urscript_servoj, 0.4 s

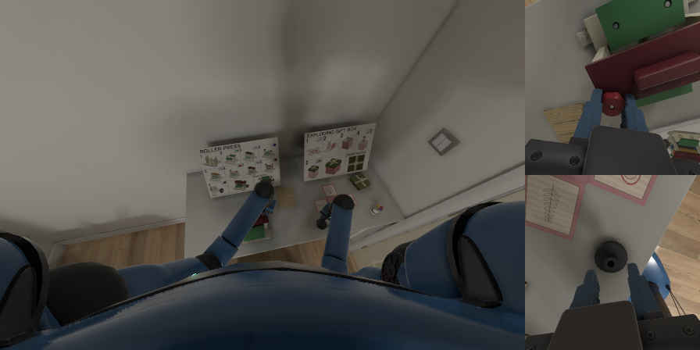R joints 25 -9 100 0 -91 26, 349 -340 74, 0 0 -100, -78 -63 0, 38. L joints -38 7 91 0 -99 -166, 398 -32 127, 0 -1 -100, 40 92 0, 27. Torso joints 829. Base. Camera 99 -5 941, 53 -3 -85, -6 -100 0
servoj([0.4308, -0.1612, 1.7475, -0.0005, -1.5869, 0.4622]) # right
rq_move(153) # right
servoj([-0.6574, 0.1270, 1.5962, 0.0046, -1.7199, -2.8946]) # left
rq_move(182) # left
set_torso([0.829])
set_base([0.000, 0.000, 0.0000])

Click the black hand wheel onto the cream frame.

servoj([0.4301, -0.1617, 1.7479, -0.0007, -1.5868, 0.4631]) # right
servoj([-0.6597, 0.1290, 1.5957, -0.0028, -1.7260, -2.9338]) # left
rq_move(142) # left
set_base([0.000, 0.000, 0.0002])
